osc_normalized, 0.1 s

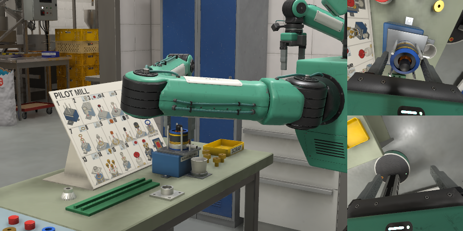R 417 -284 304, 0 0 -100, 0 -100 0, 110. L 479 263 122, 0 0 -100, -98 -18 0, 74. Camera -549 1366 440, 68 -71 -17, -72 -69 0

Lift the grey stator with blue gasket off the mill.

[0.000, 0.000, 0.000, 0.000, 0.000, 0.000, -1.00, 0.000, 0.000, 0.000, 0.000, 0.000, 0.000, 0.29]
